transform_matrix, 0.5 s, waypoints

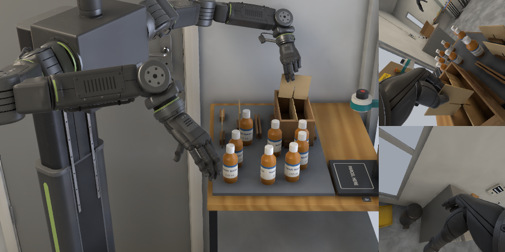R 523 -215 378, 0 0 -100, 100 0 0, 81, tips 13 -10 103, 18 89 104, 3 90 105, -11 90 102, -24 88 86. L 321 643 184, 22 6 -97, -55 83 -8, 0, tips 12 -33 104, 20 -43 105, 5 -44 105, -9 -36 47, -18 -35 42. Base. Camera 1107 -1042 1044, -51 70 -49, 82 57 -3
right matrix: 0.001 1.000 -0.003 0.523 1.000 -0.001 0.001 -0.215 0.001 -0.003 -1.000 0.378; gripper: 0.081; thumb: 0.013 -0.010 0.103; index: 0.018 0.089 0.104; middle: 0.003 0.090 0.105; ring: -0.011 0.090 0.102; little: -0.024 0.088 0.086
left matrix: -0.805 -0.549 0.223 0.321 -0.551 0.832 0.058 0.643 -0.217 -0.076 -0.973 0.184; gripper: 0.000; thumb: 0.012 -0.033 0.104; index: 0.020 -0.043 0.105; middle: 0.005 -0.044 0.105; ring: -0.009 -0.036 0.047; little: -0.018 -0.035 0.042
base: 0.000 0.000 0.000

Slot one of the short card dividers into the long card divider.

right matrix: 0.001 1.000 -0.002 0.523 1.000 -0.001 0.003 -0.215 0.003 -0.002 -1.000 0.378
left matrix: -0.781 -0.541 0.312 0.314 -0.534 0.838 0.115 0.640 -0.324 -0.077 -0.943 0.167; thumb: 0.015 -0.047 0.099; index: 0.018 -0.036 0.102; middle: 0.004 -0.037 0.102
